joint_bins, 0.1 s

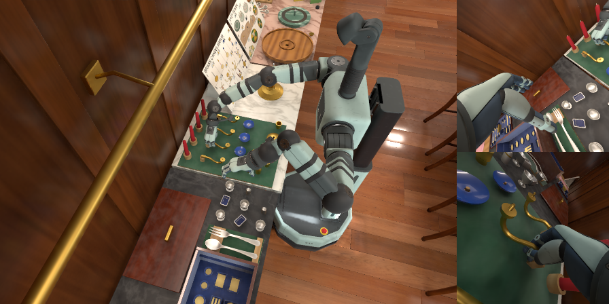R joints 89 -7 23 35 -19 -44 -65, 604 40 30, 0 0 -100, 12 99 0, 0, tips 12 41 101, 19 40 104, 4 32 100, -9 37 47. L joints 170 70 47 115 84 -11 -50, 424 370 354, 0 0 -100, -100 -1 0, 81, tips 13 10 103, 18 -89 104, 3 -89 105, -11 -90 102. Torso joints 718. Base. Camera 347 940 1344, 11 -55 -83, -99 -16 -2

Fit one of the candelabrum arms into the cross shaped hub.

134 129 128 134 127 129 130 1 128 128 128 128 128 128 128 128 128 128 128 128 128 128 128 128 128 128 128 255 128 128 128 128 128 128 128 128 128 128 128 128 128 128 128 128
